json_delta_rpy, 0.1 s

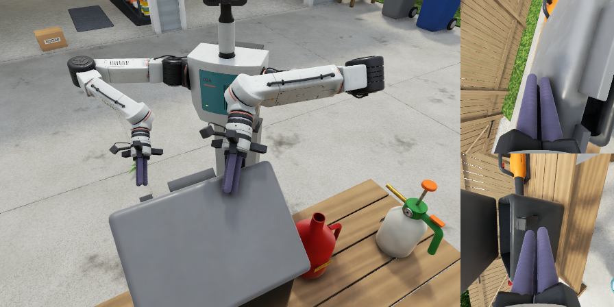R 597 -131 315, 77 35 -53, 14 -91 -40, 9. L 714 220 521, 80 8 -59, -25 -86 -45, 8. Camera 1172 374 1056, -71 -23 -66, -30 95 -1

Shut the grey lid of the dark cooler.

{"right": {"position": {"x": 2.4, "y": 1.6, "z": -3.8}, "rotation": {"roll": 0.2, "pitch": 0.1, "yaw": -0.3}, "grip": 0.00}, "left": {"position": {"x": 7.4, "y": -19.6, "z": -10.0}, "rotation": {"roll": -0.2, "pitch": -0.1, "yaw": -1.6}, "grip": 0.00}}
